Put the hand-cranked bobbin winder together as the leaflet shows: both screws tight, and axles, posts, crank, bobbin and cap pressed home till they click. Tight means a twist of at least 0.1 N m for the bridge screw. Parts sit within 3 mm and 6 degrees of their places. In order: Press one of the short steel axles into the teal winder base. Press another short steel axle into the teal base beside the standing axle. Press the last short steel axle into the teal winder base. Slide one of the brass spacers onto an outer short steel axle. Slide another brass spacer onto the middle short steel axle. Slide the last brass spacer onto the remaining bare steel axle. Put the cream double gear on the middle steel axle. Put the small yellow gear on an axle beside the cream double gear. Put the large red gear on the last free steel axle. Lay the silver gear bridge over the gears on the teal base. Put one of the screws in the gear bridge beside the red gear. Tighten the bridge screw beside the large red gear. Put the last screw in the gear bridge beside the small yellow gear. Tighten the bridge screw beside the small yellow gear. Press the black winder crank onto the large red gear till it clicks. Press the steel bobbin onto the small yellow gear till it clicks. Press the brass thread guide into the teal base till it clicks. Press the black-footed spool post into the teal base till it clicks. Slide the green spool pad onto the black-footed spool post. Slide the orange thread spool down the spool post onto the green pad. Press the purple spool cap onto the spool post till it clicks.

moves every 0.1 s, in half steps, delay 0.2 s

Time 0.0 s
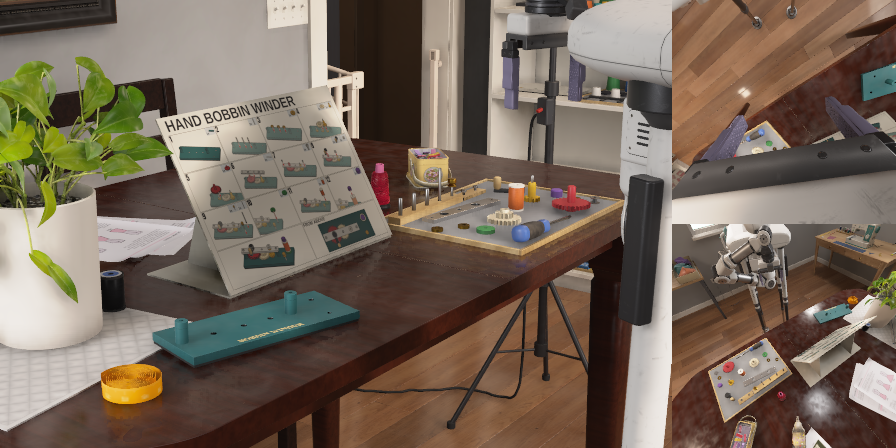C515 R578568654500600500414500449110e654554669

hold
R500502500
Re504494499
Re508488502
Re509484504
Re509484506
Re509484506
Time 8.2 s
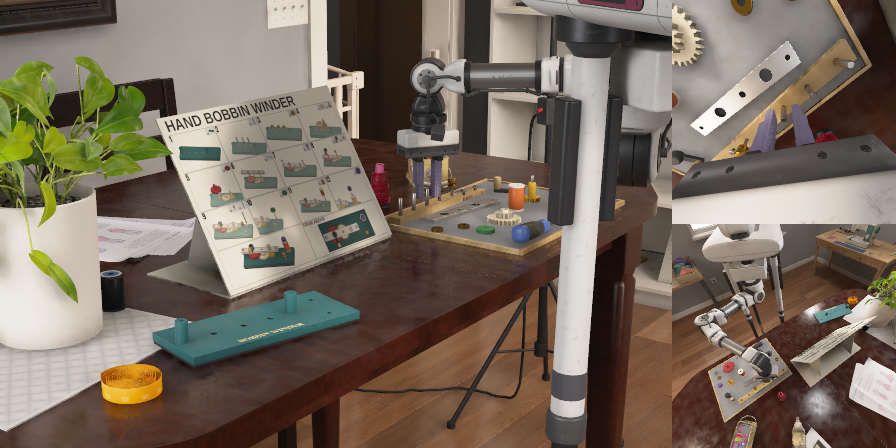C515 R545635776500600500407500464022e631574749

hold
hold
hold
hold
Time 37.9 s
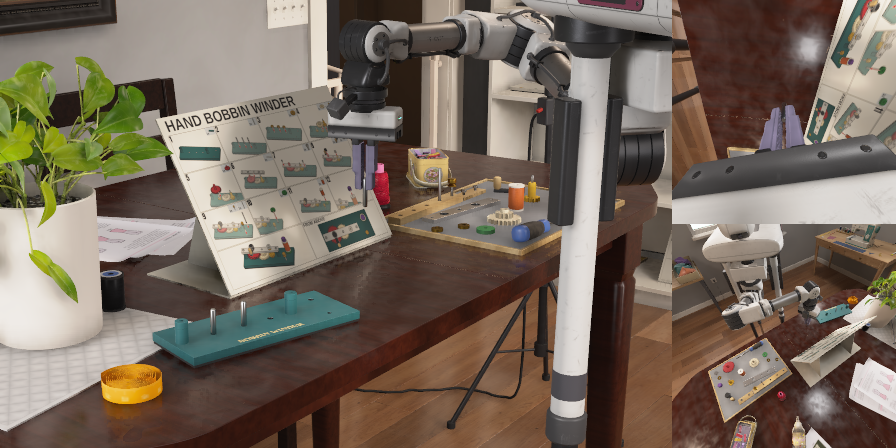C515 R510608683500600501405500531007e578556741

R446502402
R446510403
R445518405
R445524405
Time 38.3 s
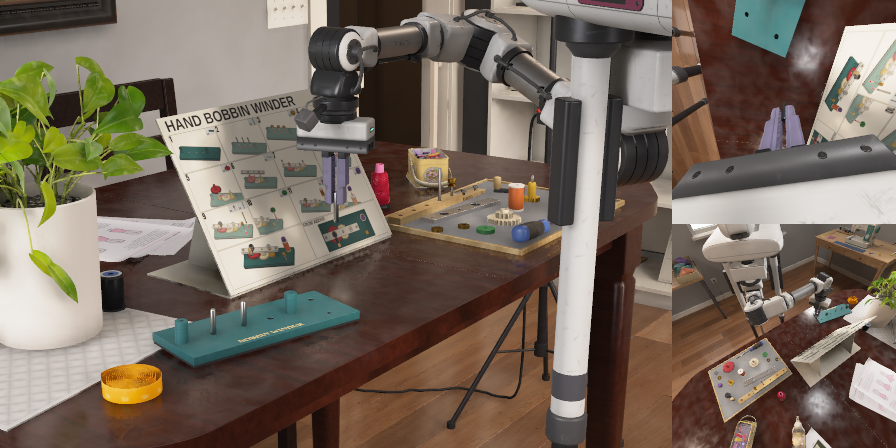C515 R498609662500600501405499530007e558554729

R447528406500498502500
R447532406
R449532408
R452536415
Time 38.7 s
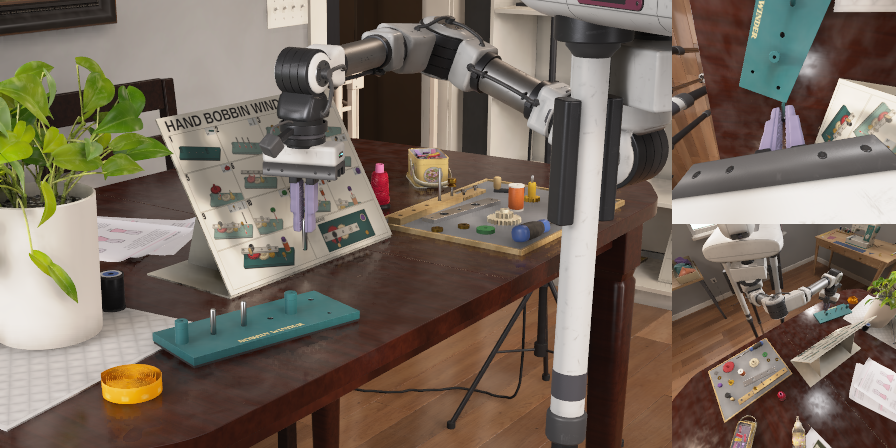C515 R487615641499600502404499529007e541556713

R458542424
R471546451
R486544479
R495528495
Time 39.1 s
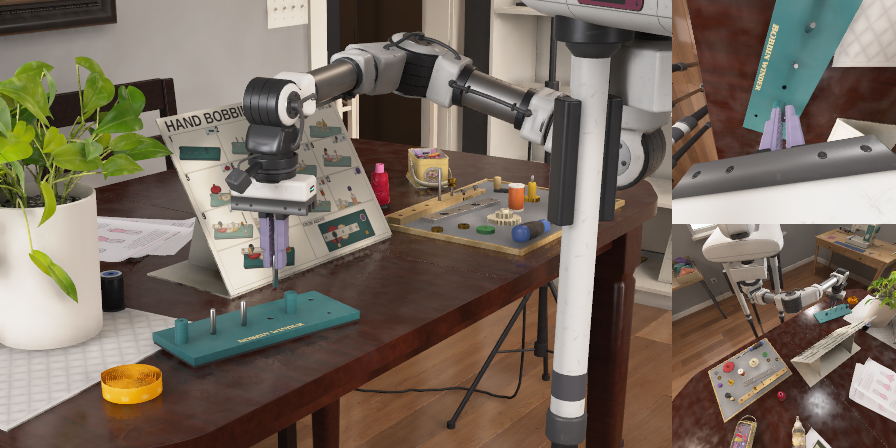C515 R478624626499600502404499529007e530561698

hold
hold
hold
hold
hold
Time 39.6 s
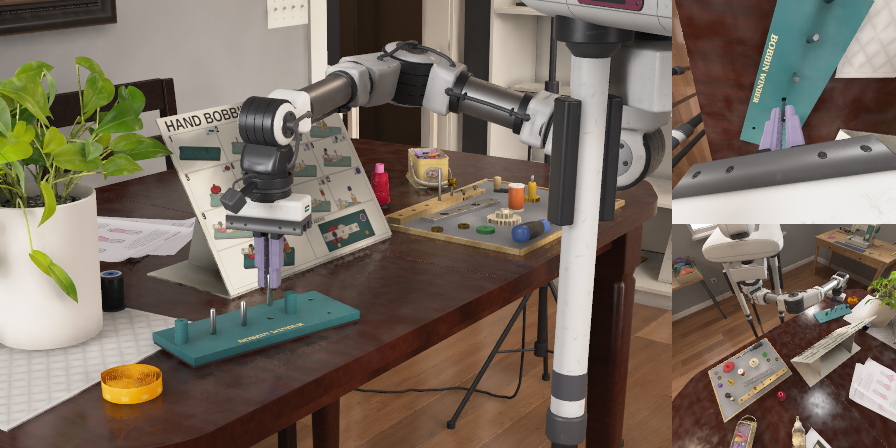C515 R477627625499600501404498529007e530563698

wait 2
R502504502
R502508502
R500510500
R498512498
R500512500
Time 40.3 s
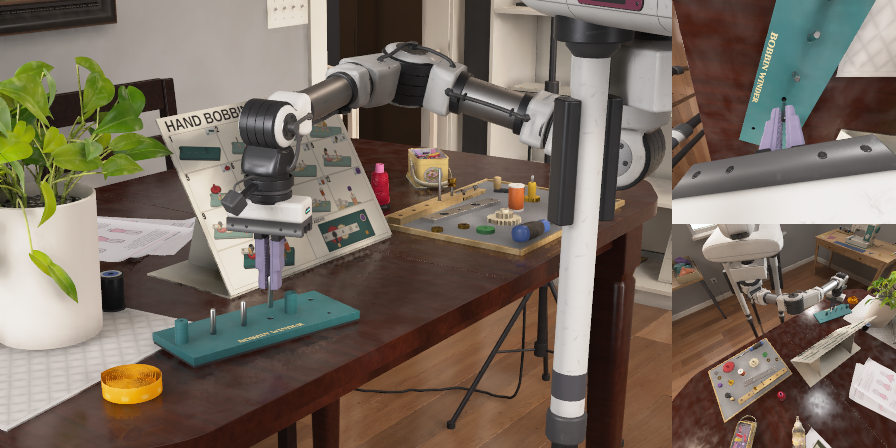C515 R478628625499600501404498529007e530564698

R500512500
R500510500
R500510500
R500512502
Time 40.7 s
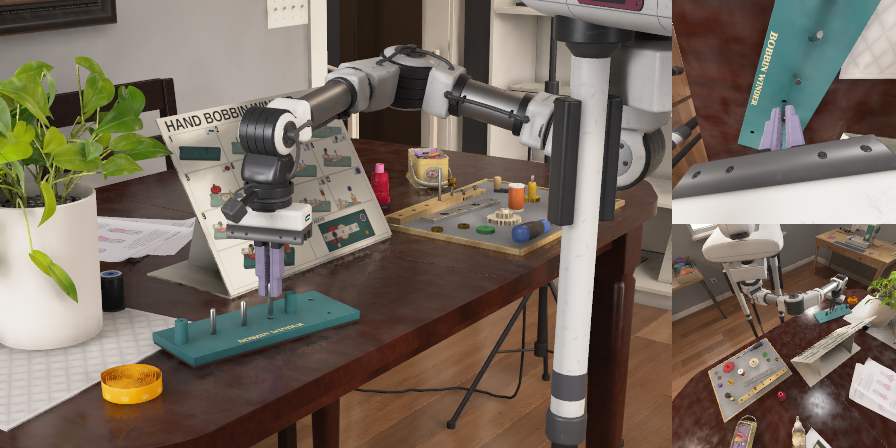C515 R478631625499600501404498529007e529565698

R500512502
R500510500
R500506500
hold
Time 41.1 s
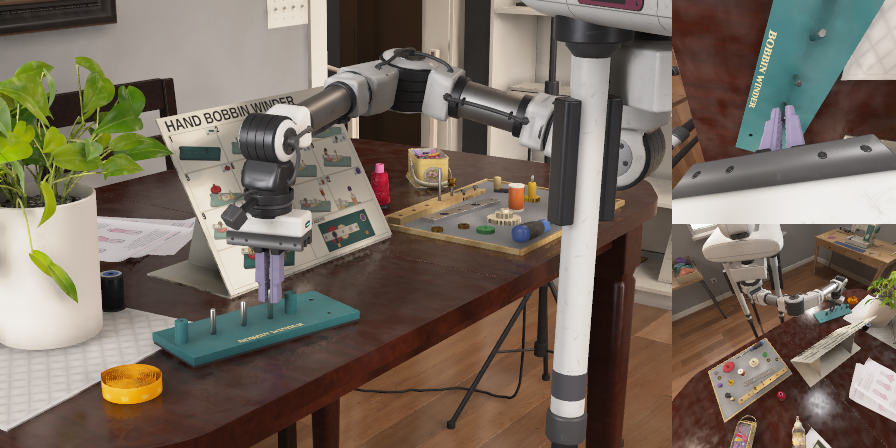C515 R478633625499600501404498529007e529566698

hold
R500508500
R500514500
R500518500
R500520500
